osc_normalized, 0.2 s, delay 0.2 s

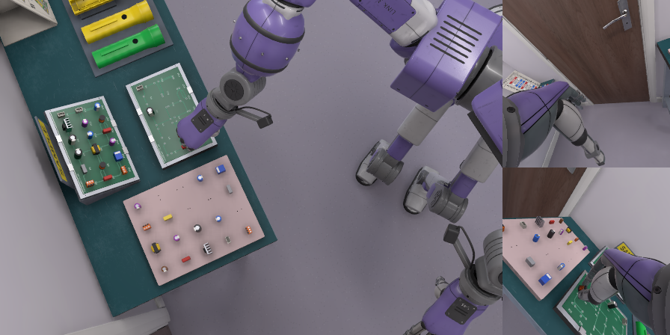R 425 -523 856, 0 -14 -99, 94 -34 5, 2, tips 15 35 125, 16 59 126, 7 44 69, -10 41 62. L 502 19 1020, 0 0 -100, -100 0 0, 96, tips 15 12 123, 21 -106 124, 4 -106 125, -13 -107 122. Base. Camera 639 -280 2048, -18 -9 -98, -53 85 2

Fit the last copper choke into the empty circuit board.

[-0.105, -0.138, -0.001, -0.215, 0.060, 0.037, 1.00, 0.000, 0.000, 0.000, 0.000, 0.000, 0.000, 0.000, 0.000, 0.000, 0.000, 0.000, 0.000, 0.000, 0.000, 0.000, 0.000, 0.000, 0.000, -1.00, 0.000, 0.000, 0.000, 0.000, 0.000, 0.000, 0.000, 0.000, 0.000, 0.000, 0.000, 0.000, 0.000, 0.000, 0.000]
